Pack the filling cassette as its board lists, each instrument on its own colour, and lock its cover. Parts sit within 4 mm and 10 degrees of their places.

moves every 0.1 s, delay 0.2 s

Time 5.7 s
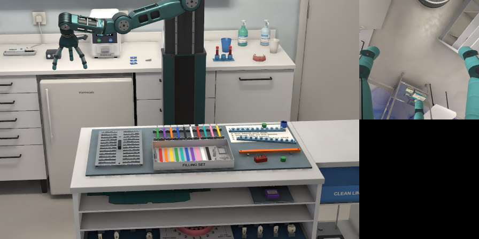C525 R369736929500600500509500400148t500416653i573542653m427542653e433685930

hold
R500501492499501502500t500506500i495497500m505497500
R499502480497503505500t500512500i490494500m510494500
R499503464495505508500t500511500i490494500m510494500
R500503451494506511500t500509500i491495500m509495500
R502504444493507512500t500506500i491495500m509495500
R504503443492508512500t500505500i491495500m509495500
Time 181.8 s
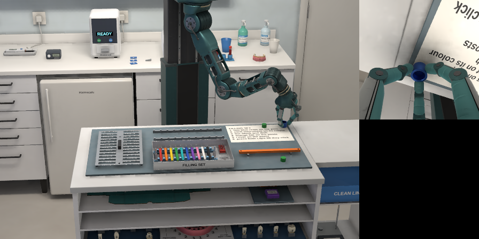C525 R621782858501599513400500507025t500479652i518510652m482510652e557753890

R500492500
R499484499
R496475495500501500500
R490472488500503500500
R479477475499507500500
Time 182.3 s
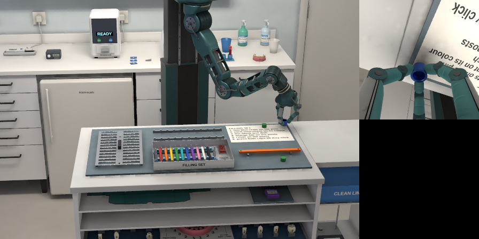C525 R621779857501599512400500507024t500480651i517510651m483510651e558752889

R470486463499511501500
R464494456500513501500
R462498454500513500500
R462500454500513500500
R462500455499513501500
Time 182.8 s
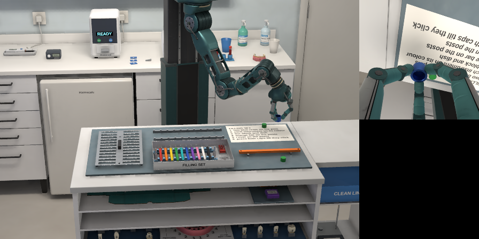C525 R609769844502599511402500521024t500480651i517510651m483510651e555750882

R463500455499513501500
R463500455499513500500
R462500454500513500500
R462500455500513500500
R463500455499513500500
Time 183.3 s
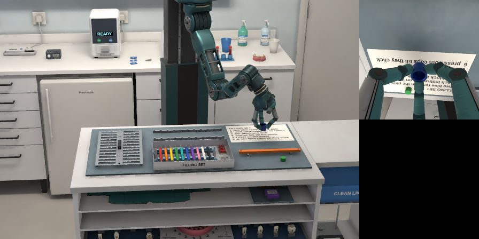C525 R589769821505599510410500543024t500480651i517510651m483510651e546748872

R463500455499513500500
R463499455499513501500
R462499455500513500500
R463500455500513500500
R463500455500513500500
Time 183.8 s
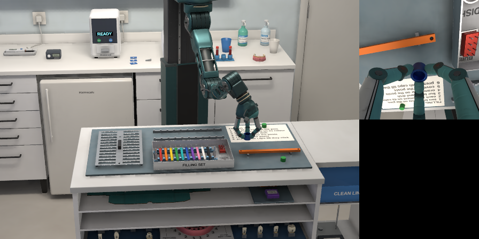C525 R569769798507599509422500563024t500480651i517510651m483510651e537741861

R464500456499512500500
R466501459499511500500
R475504470499508500500
R485505482499505500500
R494505492
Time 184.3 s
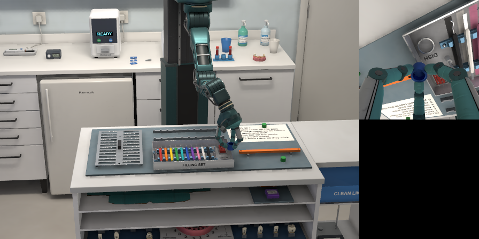C525 R550769775509599508438499578024t500480651i517510651m483510651e529728848

hold
hold
hold
R500503501
R500508501500500501500
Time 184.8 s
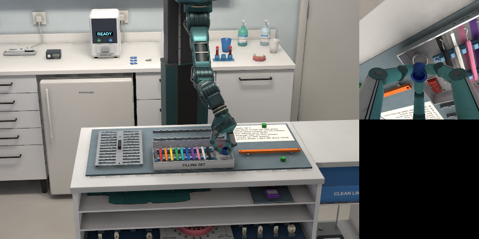C525 R546771770510599507441500581024t500480651i517510651m483510651e527724846

R501513501
R501516500
R501515500
R500513500
R500509500
